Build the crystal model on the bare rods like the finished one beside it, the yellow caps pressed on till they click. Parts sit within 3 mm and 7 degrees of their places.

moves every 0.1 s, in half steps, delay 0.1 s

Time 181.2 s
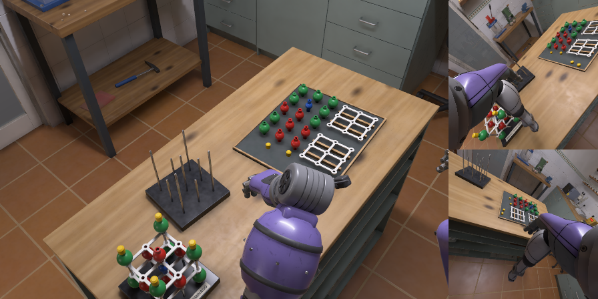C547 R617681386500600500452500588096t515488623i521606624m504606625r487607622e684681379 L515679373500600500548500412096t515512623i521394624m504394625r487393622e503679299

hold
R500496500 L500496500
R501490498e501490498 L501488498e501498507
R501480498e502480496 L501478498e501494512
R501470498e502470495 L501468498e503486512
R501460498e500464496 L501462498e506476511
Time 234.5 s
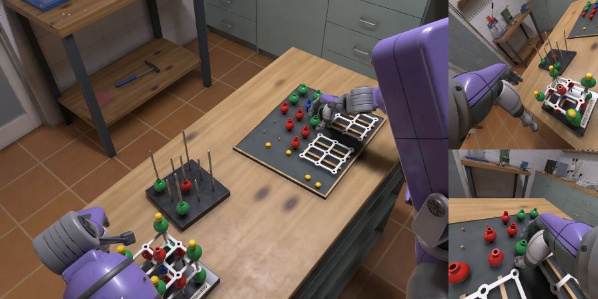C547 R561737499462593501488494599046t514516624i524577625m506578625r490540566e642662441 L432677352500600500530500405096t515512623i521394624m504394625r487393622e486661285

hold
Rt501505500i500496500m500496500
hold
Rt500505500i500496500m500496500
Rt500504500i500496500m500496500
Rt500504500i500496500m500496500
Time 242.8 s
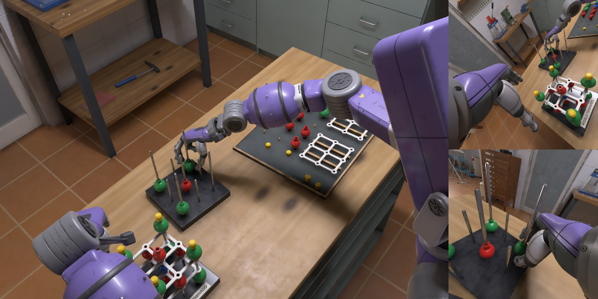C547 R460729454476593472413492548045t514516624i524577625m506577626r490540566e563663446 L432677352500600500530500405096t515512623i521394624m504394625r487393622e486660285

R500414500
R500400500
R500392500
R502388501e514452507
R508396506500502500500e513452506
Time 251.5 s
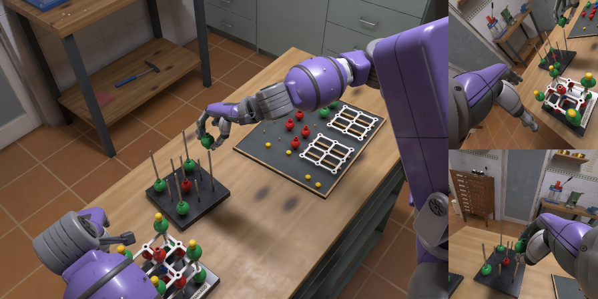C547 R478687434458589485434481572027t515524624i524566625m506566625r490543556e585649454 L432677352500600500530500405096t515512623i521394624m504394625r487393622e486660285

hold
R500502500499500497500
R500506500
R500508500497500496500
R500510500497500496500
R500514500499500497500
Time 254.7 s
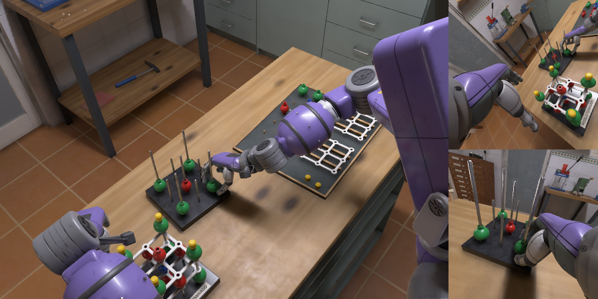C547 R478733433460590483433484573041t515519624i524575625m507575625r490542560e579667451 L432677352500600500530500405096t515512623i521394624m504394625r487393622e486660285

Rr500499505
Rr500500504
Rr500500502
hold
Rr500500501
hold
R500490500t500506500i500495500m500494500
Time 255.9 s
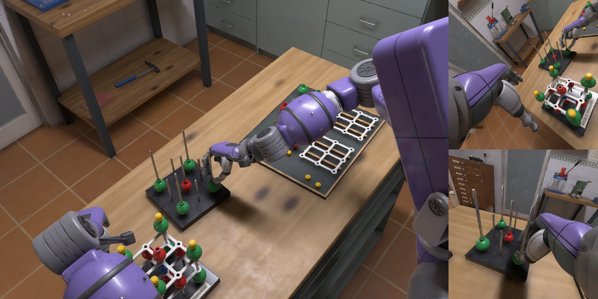C547 R478717433460590484433484573022t515529624i523566625m507566625r490540566e581659453 L432677352500600500530500405096t515512623i521394624m504394625r487393622e486660285

R502392501t501511497i499493498m499493498r500500499
R502388501t500501500i500498500m500499500r499500500
R518412509503490499500t500503500i500499500m500498500
R544444519507478499500t501509498i500496499m500495498r500500498
R566482530510468498500t500499500i501500500m500500499r501500500
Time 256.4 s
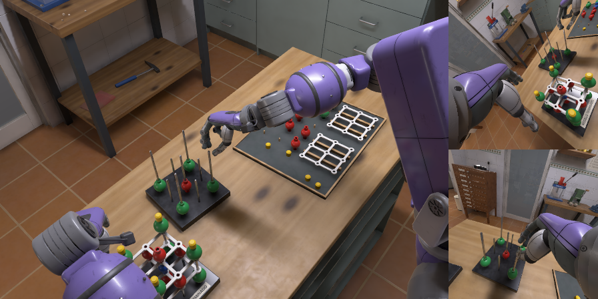C547 R483693435462591483428482567011t516534623i523561625m506560624r490540565e590652454 L432677352500600500530500405096t515512623i521394624m504394625r487393622e486660285

R575508532511464496500t499496501i500502501m500503501r500500501
R577524533511462496500
R577528533510462498500
R575528532510464498500
R577528533511464496500
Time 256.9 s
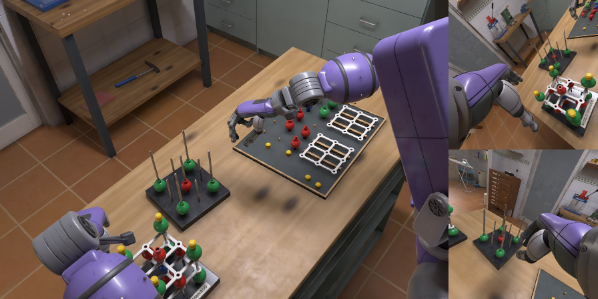C547 R503698444470593480410479538017t515531624i523563626m506563625r490540566e615653453 L432677352500600500530500405096t515512623i521394624m504394625r487393622e486660285

R577528533511462496500
R577526533511462496500
R576528530511462496500e551508482
R575528530511462496500e542512483 Le499504502
R576526530511460496500e537510483
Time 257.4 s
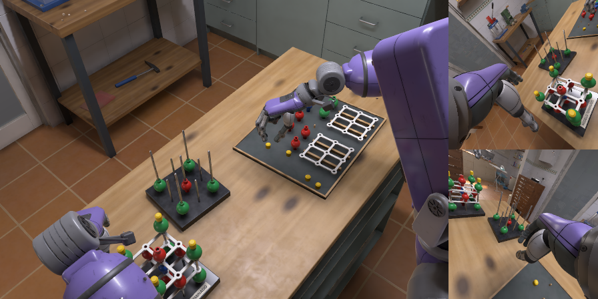C547 R524706452479596481402480504017t515531624i523563626m506563625r490540566e630655448 L432678352500600500530500405096t515512623i521394624m504394625r487393622e486661285

R575522530510462498500e528506487
R576528530510462498500e526508488
R578528531511462496500e522510491
R576528530511462496500e515508492
R577528533511462496500e511506496
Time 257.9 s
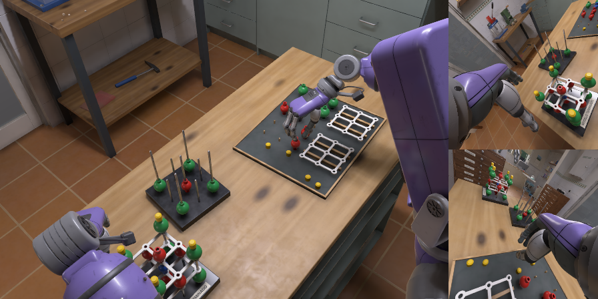C547 R545712460487598484406483469017t515531624i523563626m506563625r490540566e637657444 L432677352500600500530500405096t515512623i521394624m504394625r487393622e486661285

R575526532511462496500e506506496 Le502500501
R575526530511462496500
R576528530511462496500
R578528531511462496500
R575526530511464496500
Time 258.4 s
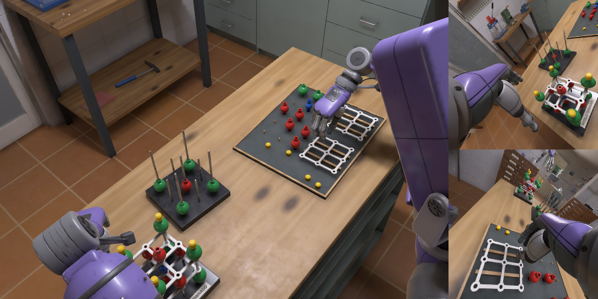C547 R566719469493599490422489438017t515531624i523563626m506563625r490540566e638658444 L432677352500600500530500405096t515512623i521394624m504394625r487393622e486661285

R573526529511466496500
R558526524508472497500
R537526516505480498500
R518522509504490497500
R507512504
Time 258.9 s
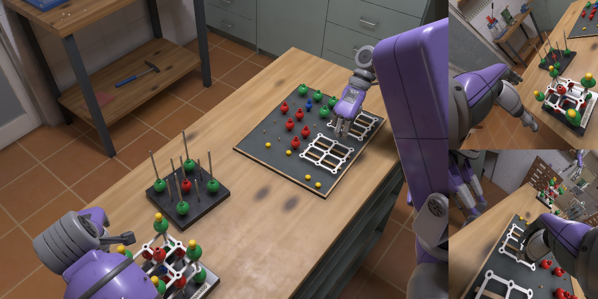C547 R579726474496600495437494422017t515531624i523563626m506563625r490540566e636658444 L432677352500600500530500405096t515512623i521394624m504394625r487393622e486661285

hold
hold
R499512497
R499528497502500501500
R498544499
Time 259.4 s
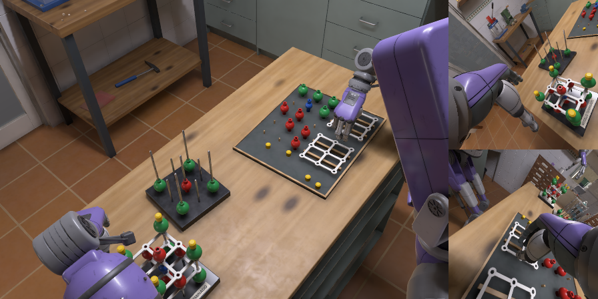C547 R579729474497600496437495422017t515531624i523563626m506563625r490540566e636658445 L432677352500600500530500405096t515512623i521394624m504394625r487393622e486661285

R498550499
R498544499
R500532500
R502518501
hold
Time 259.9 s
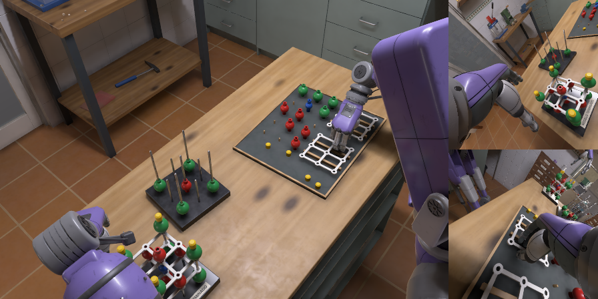C547 R579739474497600496437495422017t515531624i523563626m506563625r490540566e632658447 L432677352500600500530500405096t515512623i521394624m504394625r487393622e486661285

R500500500
hold
Rt500503500i500497500m500497500
Rt500505500i500495500m500495500
Ri500494500m500495500
Rt500504500i500494500m500495500
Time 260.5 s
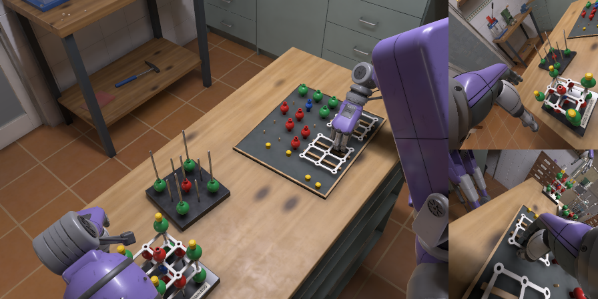C547 R579739474497600496437495422009t515535624i523559626m506558625r490540566e632658447 L432677352500600500530500405096t515512623i521394624m504394625r487393622e486661285

Rt500504500i500494500m500495500
Rt500504500i500494500m500495500
Rt500503499i500497499m500498499
Rt501512496i499495497m499496497r500500498
Rt502520492i498492496m499492495r500500497
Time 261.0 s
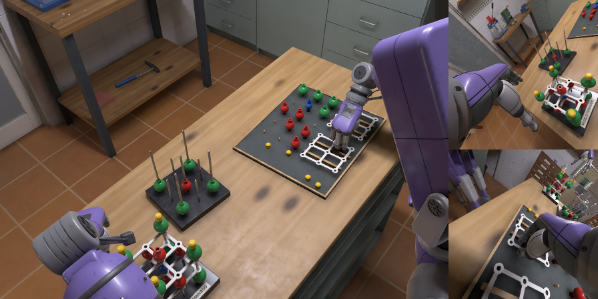C547 R579739474497600496437495422003t515536624i524554626m506555625r490540566e632658447 L432677352500600500530500405096t515512623i521394624m504394625r487393622e486661285

Rt503522491i498490496m499491495
R500498500m500490495r500500497
R500482500i497489495r500500497
R498464499
R491438496r500501497e525504485
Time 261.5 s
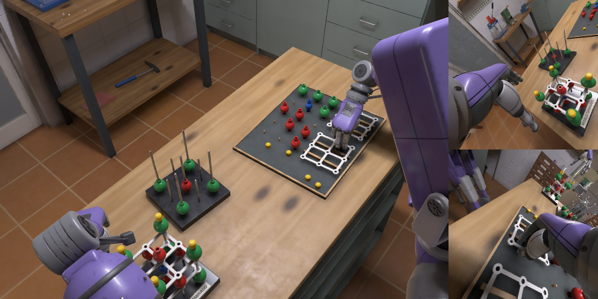C547 R579735474497600496437495422001t515538624i524554625m507555625r490541561e634658446 L432677352500600500530500405096t515512623i521394624m504394625r487393622e486661285

R478418491
R448418484500502500500
R423434476498504499500i498489496r500501497
R406446470498504499500
R405450467500504500500
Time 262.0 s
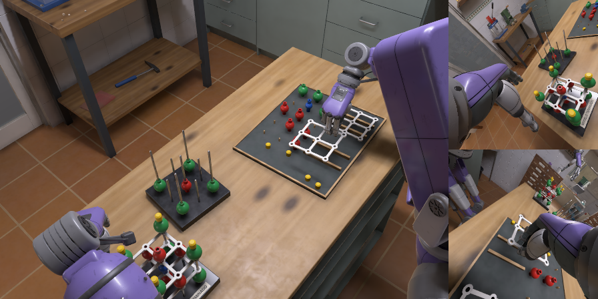C547 R564717469497600496436495423001t515538624i524554625m507555625r490542557e633657446 L432677352500600500530500405096t515512623i521394624m504394625r487393622e486661285

R407452468500504500500
R405452467499504502500
R404454469499504502500
R402452468499504502500
R402452468499504502500
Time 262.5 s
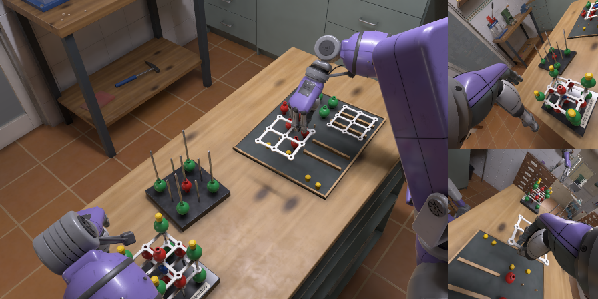C547 R538704460497600496433495426001t515538624i525554626m507555625r490542556e619653452 L432677352500600500530500405096t515512623i521394624m504394625r487393622e486661285

R405452467499504502500
R406454470500506500500e431474513
R404456469
R406464470501504503500
R407476468501504503500
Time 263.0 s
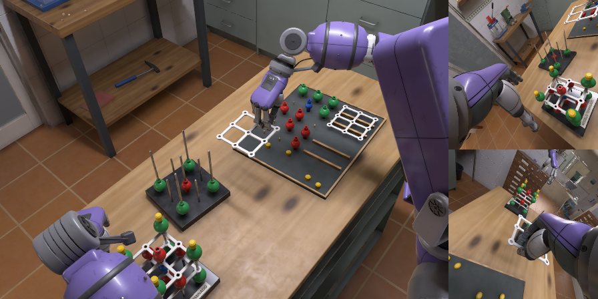C547 R513693452497600496430495428001t515538624i525554626m507555625r490542556e599647455 L432677352500600500530500405096t515512623i521394624m504394625r487393622e486661285

R410484470500504500500
R408488469500504500500
R410496470e423488485
R412500471501504503500e420488481
R412500471501504503500t504520492m498489494r500501499e423490476
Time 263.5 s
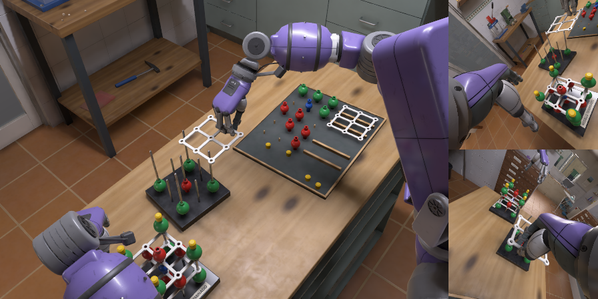C547 R489690444497600496428495431001t515538624i525554626m507555625r490542556e577644451 L432677352500600500530500405096t515512623i521394624m504394625r487393622e486661285

R417498473499504502500e425496472
R435502477500504500500e439498475
R454500484
R477500493
hold
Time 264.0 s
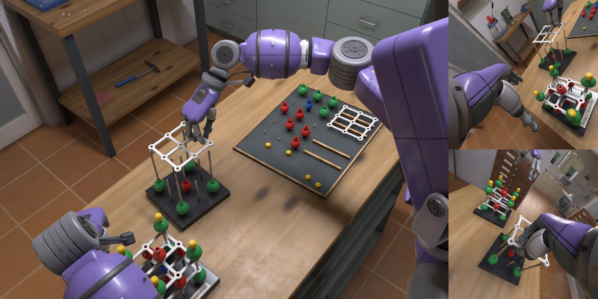C547 R473690439497600496426495433001t516538624i525554626m507555625r490543555e562643446 L432677352500600500530500405096t515512623i521394624m504394625r487393622e486661285

hold
hold
R500504500499502502500
R500508500498502504500
R500514500496502507500
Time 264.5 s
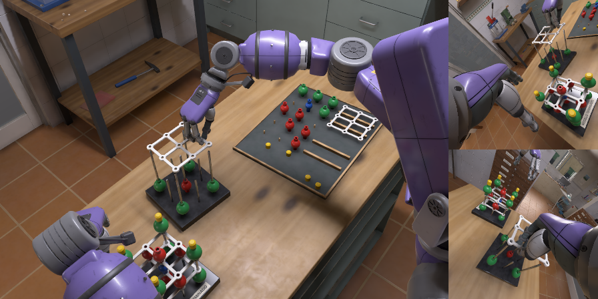C547 R473691439495600496426494433001t516538624i525554626m507555625r490543555e563644446 L432677352500600500530500405096t515512623i521394624m504394625r487393622e486661285

R499516502496502509500
R499516502496502507500
R500514500497502505500
R498516499
R500520500
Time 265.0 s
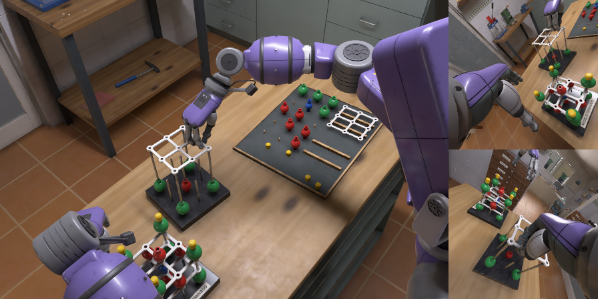C547 R473695439490599493425488435001t516538624i525554626m507555625r490543555e566647448 L432677352500600500530500405096t515512623i521394624m504394625r487393622e486661285

R500524500
R500528500
R500532500
R500538500
R500550500
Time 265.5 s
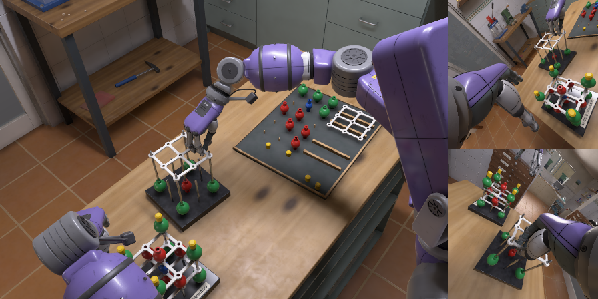C547 R473703439490599493425488435001t516538624i525554626m507555625r490543555e565651448 L432677352500600500530500405096t515512623i521394624m504394625r487393622e486661285

R500558500e495518497
R500552500
R500538500
R500540500
R500538500
